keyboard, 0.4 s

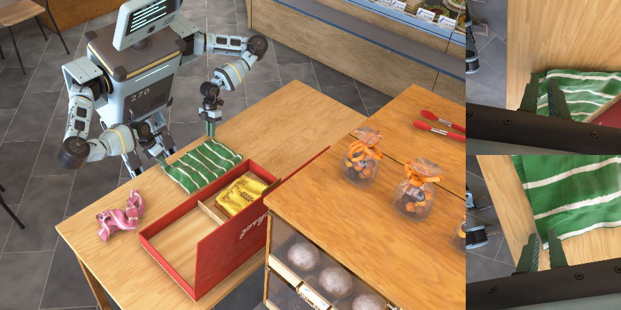R -332 1400 1405, 36 93 -3, 63 -27 -73, 15. L -133 1396 1596, -2 93 -37, 68 -26 -68, 15. Base. Camera 1433, -1 69 72, 100 2 0

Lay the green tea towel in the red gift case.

R> a6 r20 w7 i5 q1 j4 z7 L> a5 r20 w6 i5 e1 j5 z7
